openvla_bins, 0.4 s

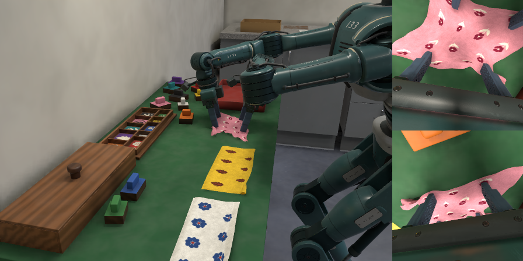R 71 -40 1292, 24 90 35, 14 -39 91, 85. L 161 -27 1262, -25 88 40, 7 -40 92, 92. Base. Camera 490, 0 -92 -40

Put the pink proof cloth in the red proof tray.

125 128 128 128 129 129 197 133 128 127 128 130 130 214 128 128 128
